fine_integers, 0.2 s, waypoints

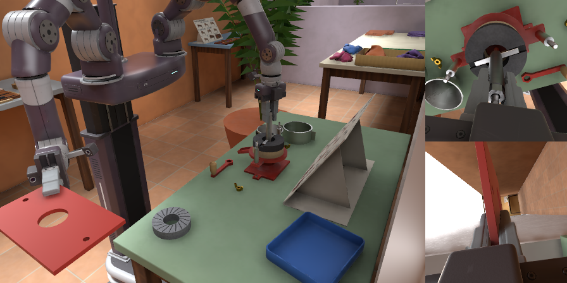R 297 -585 279, 79 -61 0, 0 -1 -100, 12. L 503 111 203, 0 0 -100, -61 -79 0, 21. Base. Camera 804 -874 622, -43 79 -44, 89 46 -4
29653,-58455,27935,-8283,16712,-16878,1231,50280,11060,20310,29734,-10091,17,2062,0,0,0

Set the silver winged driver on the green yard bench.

29617,-58441,28100,-8203,16553,-16995,32,50329,11024,21820,29744,-10104,-13,0,7,-12,-1
